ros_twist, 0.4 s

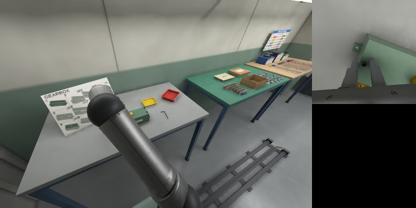R 620 134 92, 0 0 -100, 44 -90 0, 21. Base. Camera 10 112 650, 70 -35 -62, -45 -90 0

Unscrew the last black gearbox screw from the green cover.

twist: {linear: {x: -0.001, y: -0.001, z: 0.000}, angular: {x: 0.00, y: 0.00, z: -0.01}}
gripper: {position: 0.000}
cmd_vel: {linear: {x: 0.000, y: 0.000}, angular: {z: 0.000}}
